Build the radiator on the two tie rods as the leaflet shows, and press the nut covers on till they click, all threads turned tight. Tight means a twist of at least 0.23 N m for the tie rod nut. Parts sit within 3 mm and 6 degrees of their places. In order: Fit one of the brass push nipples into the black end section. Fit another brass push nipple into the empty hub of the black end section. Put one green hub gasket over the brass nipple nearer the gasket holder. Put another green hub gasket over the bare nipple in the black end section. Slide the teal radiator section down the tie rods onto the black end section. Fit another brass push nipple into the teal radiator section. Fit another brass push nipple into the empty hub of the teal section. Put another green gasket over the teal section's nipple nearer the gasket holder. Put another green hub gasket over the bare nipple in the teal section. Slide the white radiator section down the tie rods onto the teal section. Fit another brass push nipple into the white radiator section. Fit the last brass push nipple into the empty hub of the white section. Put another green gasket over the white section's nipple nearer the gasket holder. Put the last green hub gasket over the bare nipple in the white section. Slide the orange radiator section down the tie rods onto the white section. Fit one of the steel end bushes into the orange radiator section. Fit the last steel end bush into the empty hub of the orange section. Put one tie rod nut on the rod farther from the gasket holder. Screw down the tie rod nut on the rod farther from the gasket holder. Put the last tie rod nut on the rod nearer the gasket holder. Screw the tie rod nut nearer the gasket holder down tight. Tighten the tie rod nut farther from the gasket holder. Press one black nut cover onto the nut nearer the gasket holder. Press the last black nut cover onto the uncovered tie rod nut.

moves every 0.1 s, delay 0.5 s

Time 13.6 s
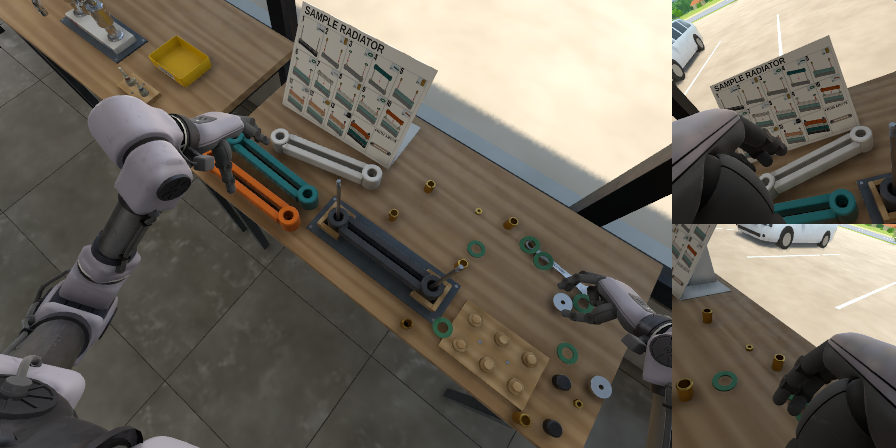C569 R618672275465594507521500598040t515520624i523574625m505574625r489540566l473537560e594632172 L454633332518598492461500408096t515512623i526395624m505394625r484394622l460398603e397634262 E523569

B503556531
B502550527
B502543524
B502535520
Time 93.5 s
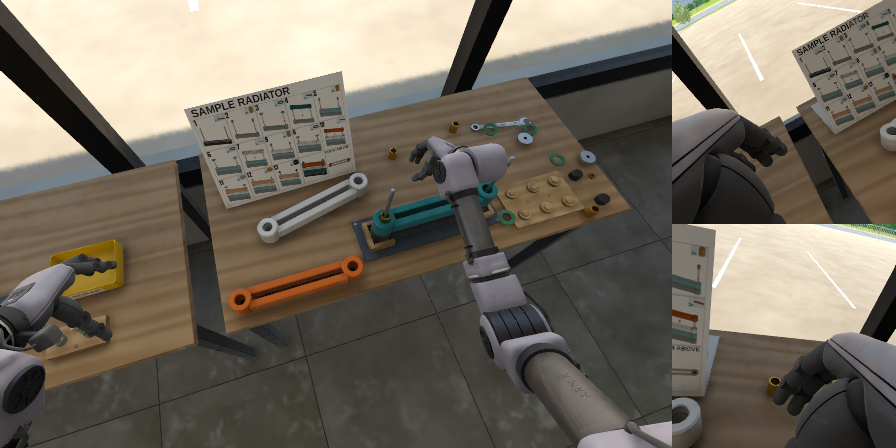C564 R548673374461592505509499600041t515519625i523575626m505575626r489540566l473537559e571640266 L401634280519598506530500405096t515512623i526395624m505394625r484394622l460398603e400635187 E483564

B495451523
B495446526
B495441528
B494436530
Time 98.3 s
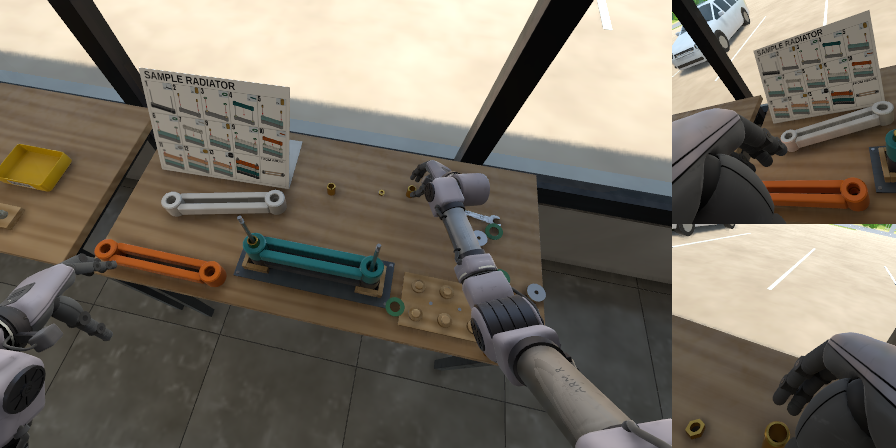C564 R554700378460591508521500598041t515519625i523575626m505575626r489540566l473537559e567639269 L401634280519598506530500405096t515512623i526395624m505394625r484394622l460398603e400635187 E483564

hold
Rt500503500i500497500m500497500
Rt500506500i499494500m500494500
Ri499494500
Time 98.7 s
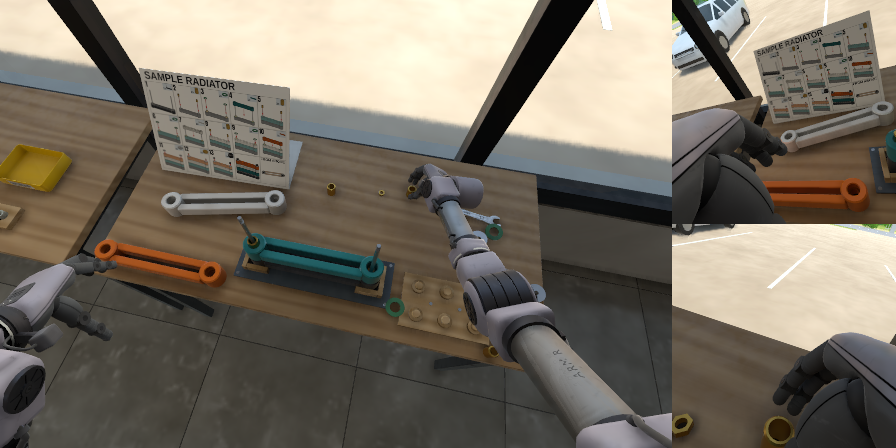C564 R554709380460591508521500598041t515519625i523575626m505575626r489540566l473537559e563632278 L401634280519598506530500405096t515512623i526395624m505394625r484394622l460398603e400635187 E483564

Rt500505500i499493500m500494500
Rt500505500i499493500m500494500
Rt500505500i499493500m500494500
Rt500505500i499493500m500494500
Rt500500499i500498499m500494499
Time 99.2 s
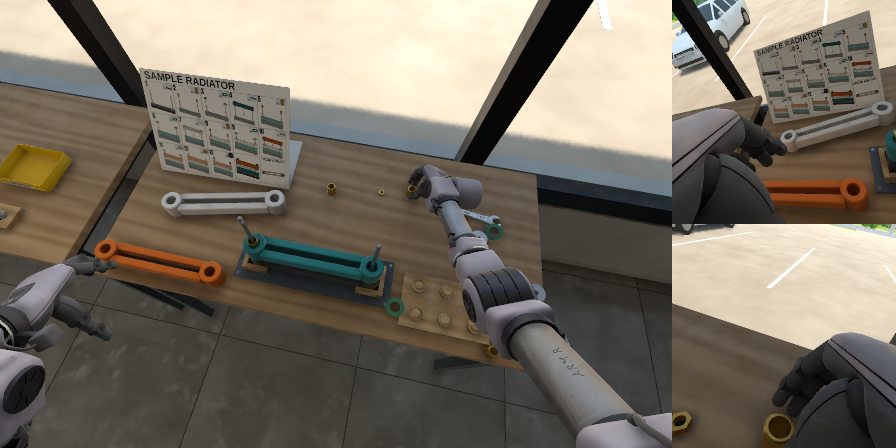C564 R554709381460591508521500598035t515522625i523572626m505572626r489540566l473537559e562631279 L401634280519598506530500405096t515512623i526395624m505394625r484394622l460398603e400635187 E483564

Rt500506498i500496498m500498498
Rt501513497i500494498m500497498r500500498l500500498
R500499500t501518496i499493498m500495498r500500497
R500492500t501516496m500494498r500500497l500500497
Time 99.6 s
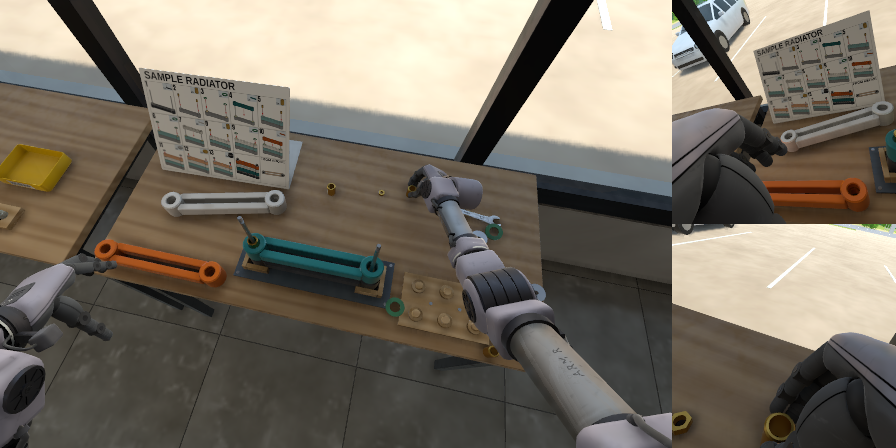C564 R554709381460591508521500598022t515527625i522564626m505564626r489540566l473537559e562631279 L401634280519598506530500405096t515512623i526395624m505394625r484394622l460398603e400635187 E483564

R500484500i499491498m500492497r500500497
R499471497500499500500t501514496i499491497r500500497l500500498
R497462492500496500500r500500497l500500498
R492460480500490500500
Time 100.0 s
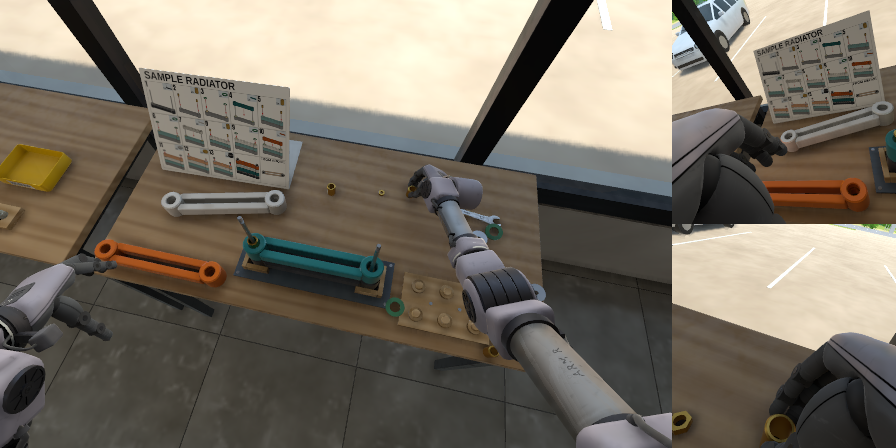C564 R554709381460591508521500598019t515528624i522561625m505563625r489540565l473538559e562631279 L401634280519598506530500405096t515512623i526395624m505394625r484394622l460398603e400635187 E483564

R486462469500485500500i500494498r500501497l500501498
R483464462500482501500
R483466461500481501500r500501498l500501498
R483466461499481501500
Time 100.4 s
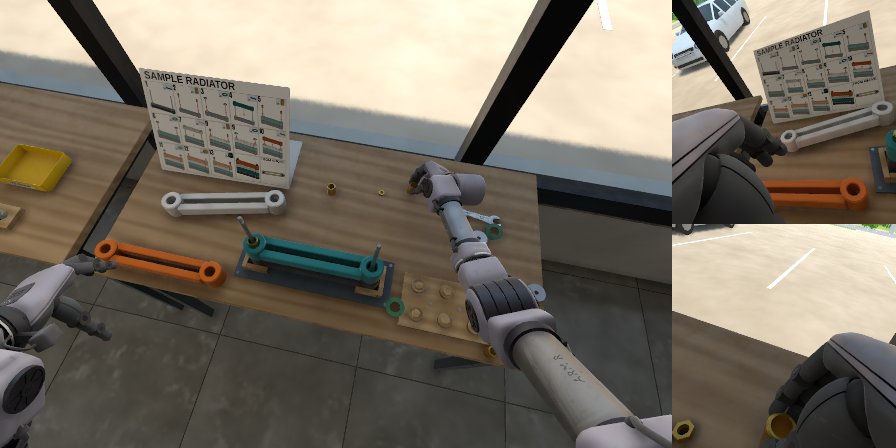C564 R554703380460591508520500598018t515529624i522561626m505563626r489540561l473538556e565635274 L401634280519598506530500405096t515512623i526395624m505394625r484394622l460398603e400635187 E483564

R482466460499481501500r500501499l500501498
R482466460499480501500
R482466461500480501500
R482465461500480500500
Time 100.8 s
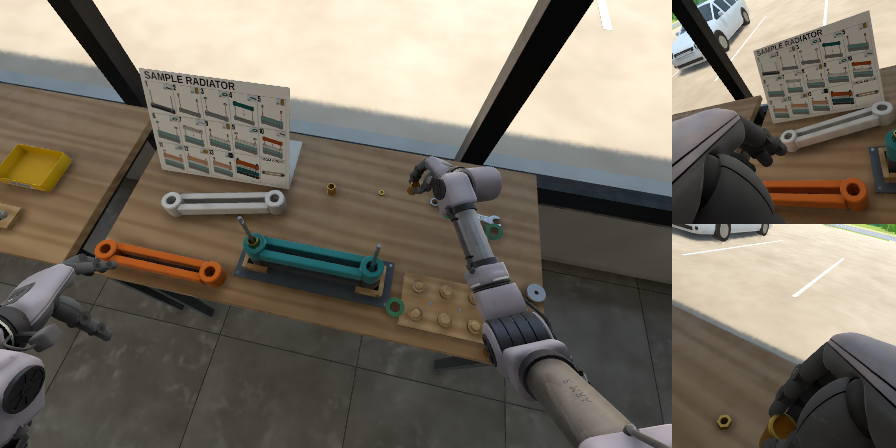C564 R549687369460592501503500600017t515530624i522560625m505563626r488541558l473538553e573642262 L401634280519598506530500405096t515512623i526395624m505394625r484394622l460398603e400635187 E483564

R482466461499481500500
R482465460499480501500
R483466461499480501500
R482466461499480501500
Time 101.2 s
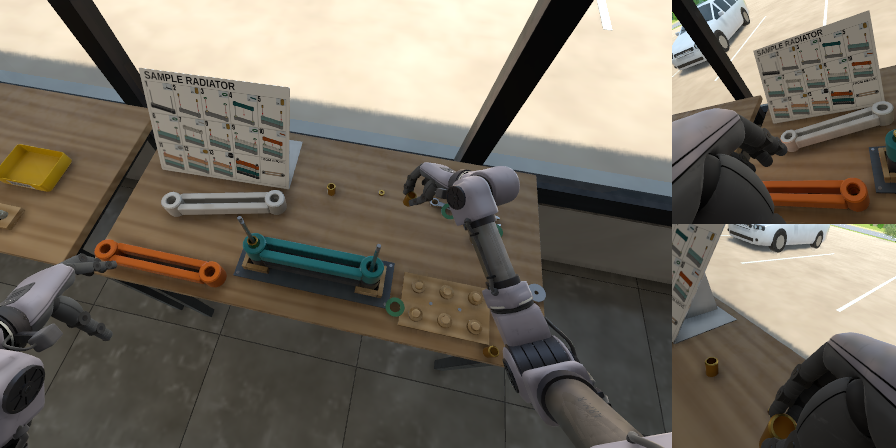C564 R542673352461592491477500597017t515530624i522560625m505563626r488542556l472539551e581644254 L401634280519598506530500405096t515512623i526395624m505394625r484394622l460398603e400635187 E483564

R482466462499481501500
R484471467499484501500
R487476473499486500500
R492486485
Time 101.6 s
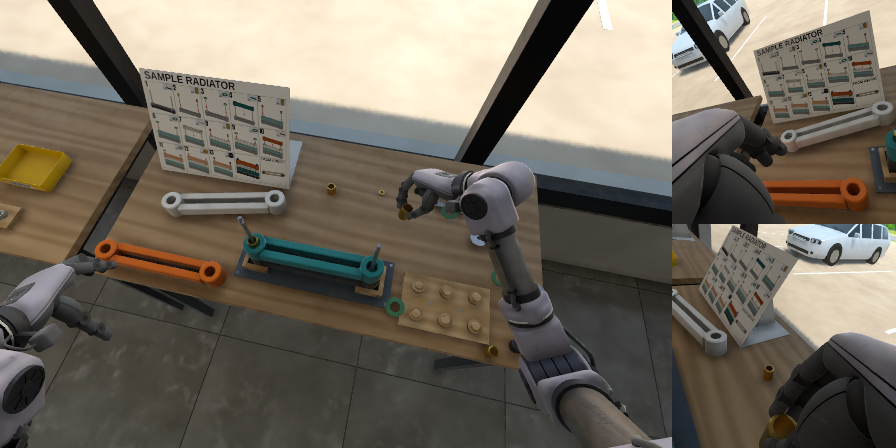C564 R535658335465592481452500587017t515530624i522560625m505563626r488542556l472539551e586644250 L401634280519598506530500405096t515512623i526395624m505394625r484394622l460398603e400635187 E483564

R496494495499496501500
hold
hold
hold
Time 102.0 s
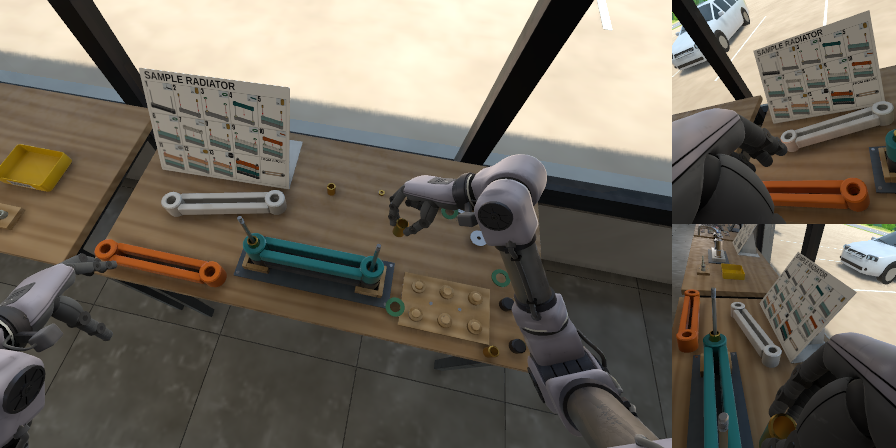C564 R528644317472592472429500571017t515530624i522560625m505563626r488542556l472539551e588643252 L401634280519598506530500405096t515512623i526395624m505394625r484394622l460398603e400635187 E483564

hold
R488501497499500500500
R478504494498500500500
R474508493498500500500
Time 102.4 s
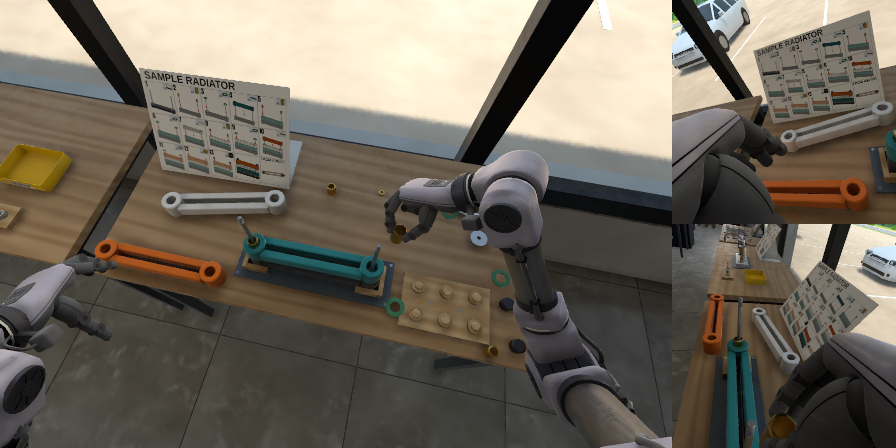C564 R527642315473591470426500567017t515530624i522560625m505563626r488542556l472539551e588642252 L401634280519598506530500405096t515512623i526395624m505394625r484394622l460398603e400635187 E483564

R481514495498500500500
R491523497
R497531499
R500541500
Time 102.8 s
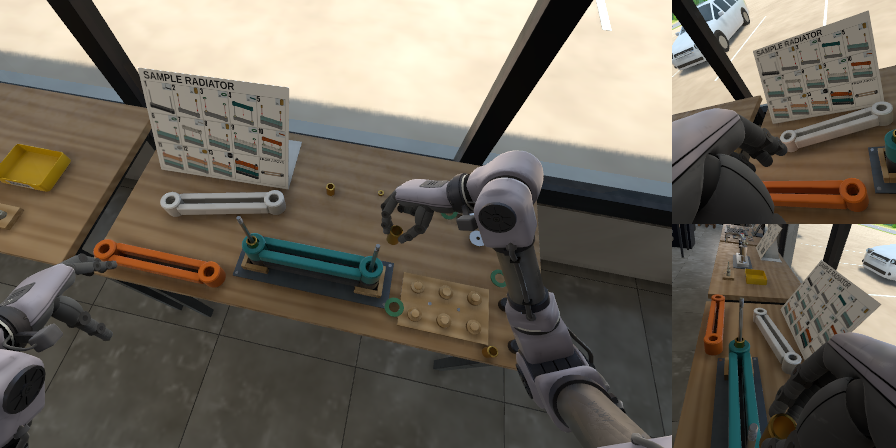C564 R524642314473591469426501567017t515530624i522560625m505563626r488542556l472539551e584643252 L401634280519598506530500405096t515512623i526395624m505394625r484394622l460398603e400635187 E483564

R500549500
R501552500
R501551500
R500541500
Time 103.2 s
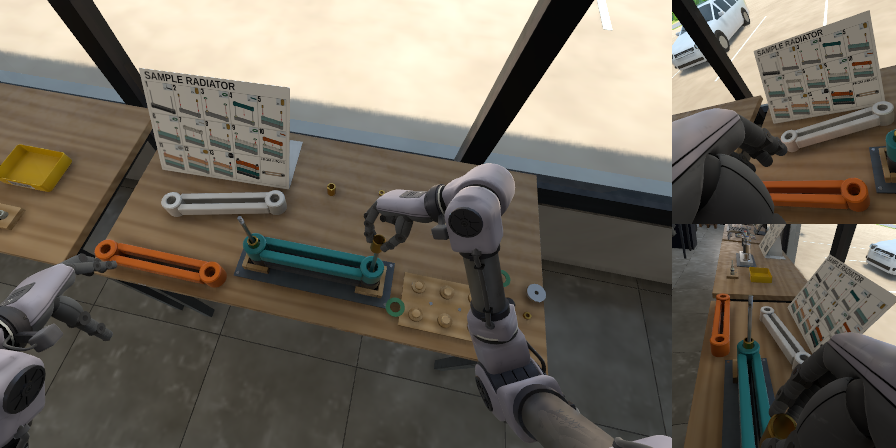C564 R517651312473590467426502567017t515530624i522560625m505563626r488542556l472539551e568649246 L401634280519598506530500405096t515512623i526395624m505394625r484394622l460398603e400635187 E483564

R500529500
R500520501
R500514500
R500511499
